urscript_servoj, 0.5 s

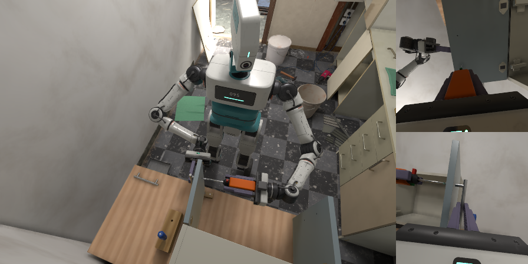R joints 55 36 -96 112 -56 -77 -72, 569 -87 259, 95 15 26, 16 -99 0, 11. L joints 48 38 -37 80 -44 62 106, 557 75 325, 12 -99 1, 99 12 0, 42. Torso joints 397. Base. Camera 877 104 1187, -51 -23 -83, -32 94 -6
servoj([0.9644, 0.6369, -1.6787, 1.9517, -0.9800, -1.3411, -1.2620]) # right
rq_move(233) # right
servoj([0.8301, 0.6706, -0.6464, 1.3975, -0.7628, 1.0853, 1.8448]) # left
rq_move(172) # left
set_torso([0.397])
set_base([0.000, 0.000, 0.0000])

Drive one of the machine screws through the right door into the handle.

servoj([0.9645, 0.6384, -1.6766, 1.9557, -0.9807, -1.3405, -1.2629]) # right
rq_move(255) # right
servoj([0.8340, 0.6687, -0.6503, 1.4013, -0.7668, 1.0789, 1.8501]) # left
rq_move(191) # left
set_base([0.000, 0.000, -0.0001])
